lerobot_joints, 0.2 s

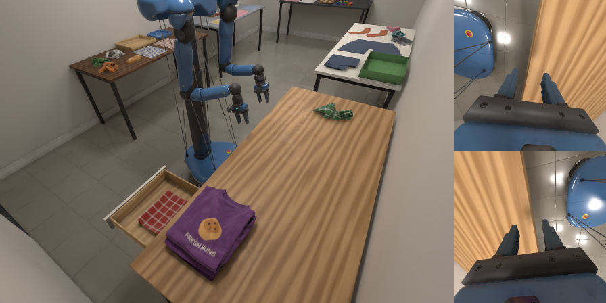R joints -17 -13 120 -4 -93 -73, 395 -135 912, 26 0 -97, -97 0 -26, 48. L joints -12 -14 121 -3 -92 -79, 396 161 912, 26 0 -97, 97 0 26, 48. Torso joints 767. Base. Camera 992 -1201 1798, -41 60 -68, 84 54 -4
{"right_j1.pos": -17.4, "right_j2.pos": -12.9, "right_j3.pos": 120.1, "right_j4.pos": -4.4, "right_j5.pos": -92.7, "right_j6.pos": -73.1, "right_grip.pos": 51, "left_j1.pos": -11.8, "left_j2.pos": -13.9, "left_j3.pos": 120.9, "left_j4.pos": -2.9, "left_j5.pos": -92.2, "left_j6.pos": -79.0, "left_grip.pos": 51, "t1.pos": 766.8, "forward.pos": 0.0, "left.pos": 0.0, "turn_left.pos": 0.0}

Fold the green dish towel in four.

{"right_j1.pos": -17.3, "right_j2.pos": -13.0, "right_j3.pos": 120.1, "right_j4.pos": -4.3, "right_j5.pos": -92.7, "right_j6.pos": -73.2, "right_grip.pos": 51, "left_j1.pos": -11.9, "left_j2.pos": -13.9, "left_j3.pos": 120.9, "left_j4.pos": -3.0, "left_j5.pos": -92.2, "left_j6.pos": -78.9, "left_grip.pos": 51, "t1.pos": 766.8, "forward.pos": 28.9, "left.pos": 57.1, "turn_left.pos": 0.0}
